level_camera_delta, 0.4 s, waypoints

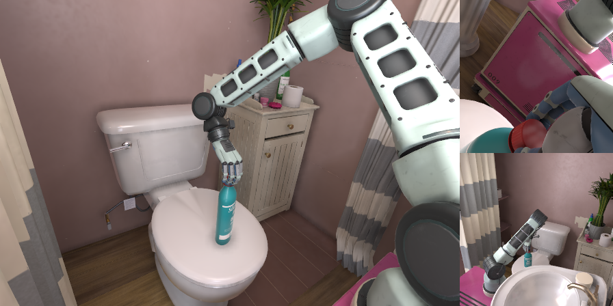R 35 365 602, 0 100 -1, 64 -1 -77, 26, tips 12 19 105, 17 57 106, 3 58 105, -10 51 102, -23 52 92. Camera 603, 4 43 90, 100 -9 0

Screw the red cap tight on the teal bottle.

R501507498501593499486t503527491i499483495m501491497r500501500l500500500
